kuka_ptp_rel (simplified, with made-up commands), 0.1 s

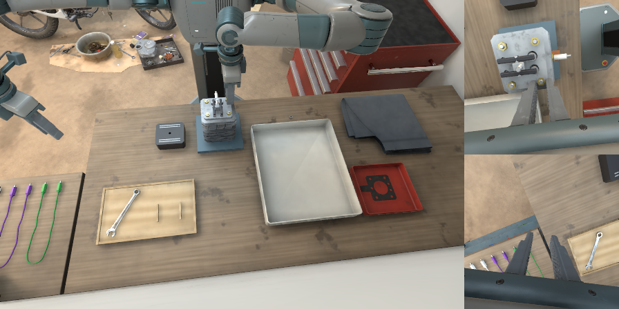R joints 126 67 -115 94 -76 97 -124, 559 -510 226, 0 0 -100, 52 85 0, 33. L joints 103 21 -87 120 -76 91 9, 453 24 184, 0 0 -100, -100 1 0, 18. Torso joints 671. Base. Camera 973 -44 813, -43 7 -90, 12 99 2

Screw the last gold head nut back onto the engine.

L: PTP_REL {A1 1.07, A2 -0.19, A3 -1.09, A4 0.05, A5 0.51, A6 -1.00, A7 11.95}
